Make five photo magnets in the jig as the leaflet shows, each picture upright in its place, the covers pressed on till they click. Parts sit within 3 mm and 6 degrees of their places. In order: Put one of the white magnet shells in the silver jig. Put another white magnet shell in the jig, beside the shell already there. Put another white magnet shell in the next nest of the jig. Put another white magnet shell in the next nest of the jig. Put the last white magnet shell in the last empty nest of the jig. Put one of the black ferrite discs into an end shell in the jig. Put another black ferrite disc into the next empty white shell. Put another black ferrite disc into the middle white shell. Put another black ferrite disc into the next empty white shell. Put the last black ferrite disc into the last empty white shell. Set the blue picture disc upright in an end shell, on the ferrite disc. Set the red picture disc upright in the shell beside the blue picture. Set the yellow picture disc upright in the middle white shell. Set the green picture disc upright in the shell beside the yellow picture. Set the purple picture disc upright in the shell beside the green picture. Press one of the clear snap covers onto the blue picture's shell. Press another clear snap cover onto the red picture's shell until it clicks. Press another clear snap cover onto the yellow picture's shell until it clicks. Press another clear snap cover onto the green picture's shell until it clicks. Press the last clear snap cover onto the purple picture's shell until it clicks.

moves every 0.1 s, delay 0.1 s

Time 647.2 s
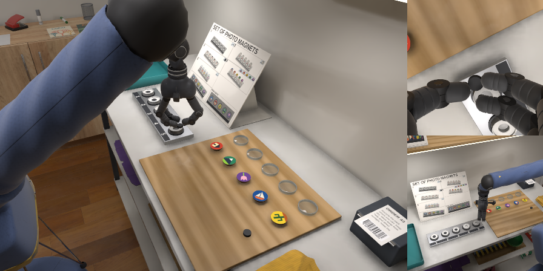C535 R481649483500600499400500507009t500483659i515516661m485512659e479532376

R477500545e494504542
R480504541e495507539
R483509534e497509533
R489512521
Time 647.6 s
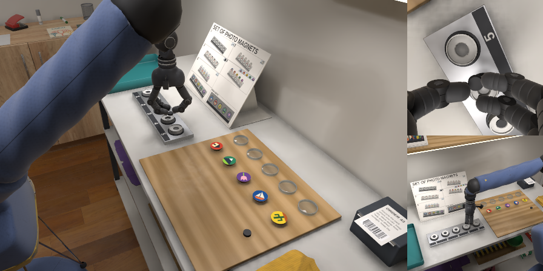C535 R471650503500600499400500507009t500483659i515516661m485512659e476533396

R495511509
R498507502
hold
hold
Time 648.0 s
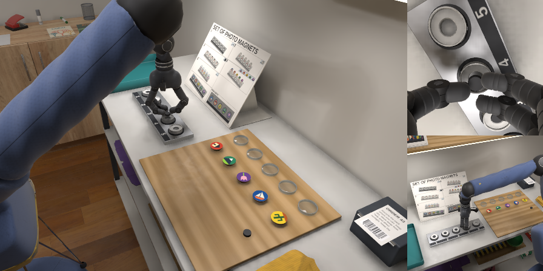C535 R469655509500600500400500507009t500483659i515516661m485512659e476536402

hold
R499503501
R499507501
R499507501
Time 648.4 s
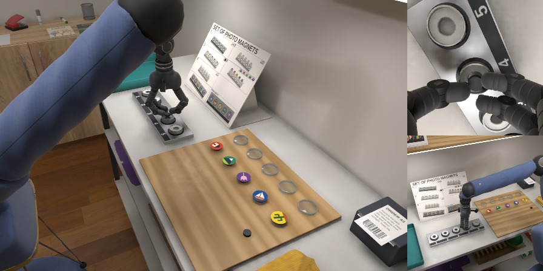C535 R468656509500600500400500507009t500483659i515516661m485512659e476537402

R499504500i500496498
R498502500t500501500i500499500
Rt500499500i500501500m500501500
Rt500497500i500502500m500503500
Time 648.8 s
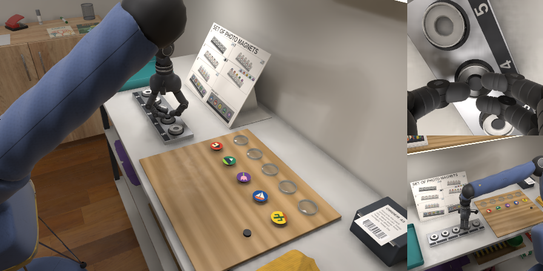C535 R468658509500600500400500507009t500483659i515516661m485512659e477538403

Rt500496500i500504500m500504500
Rt500496500m500507501
Ri500503499
Ri500501499
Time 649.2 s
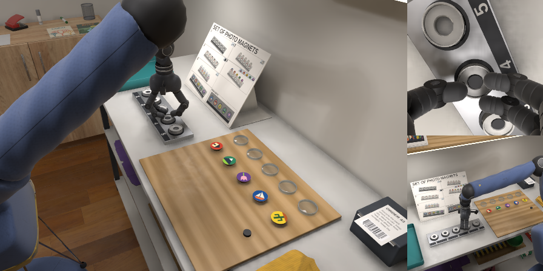C535 R468658509500600500400500507017t500479659i515520661m485517660e477538403

Rt500500499
hold
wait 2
R499490500
R500481497
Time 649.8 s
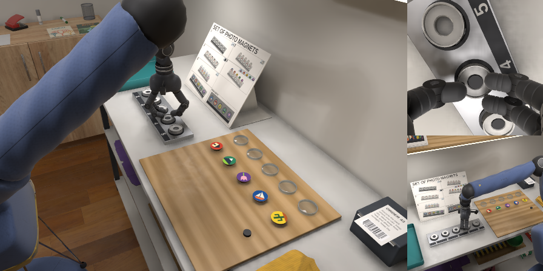C535 R468658509500600500400500507019t500479658i515520660m485519660e477538403

R506478485e498489481
R513481470e502489468
R519487458e507494458
R522494453e509498454
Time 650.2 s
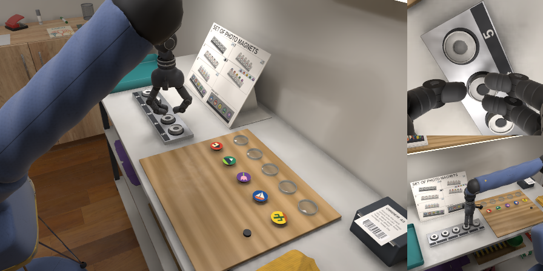C535 R473650499501600500400500507019t500479658i515520660m485519660e477534394

R524498451e509501453
R523499451e508502453
R522499451e506502453
R523499450e504503453
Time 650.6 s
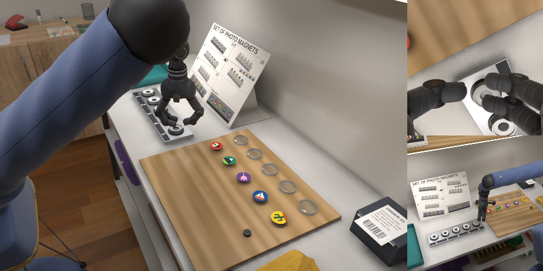C535 R483649478500600501400500507019t500479658i515520660m485519660e480533372

R523499450e502504453
R522499452e501505455
R523498451e500505455
R523498451e498506455
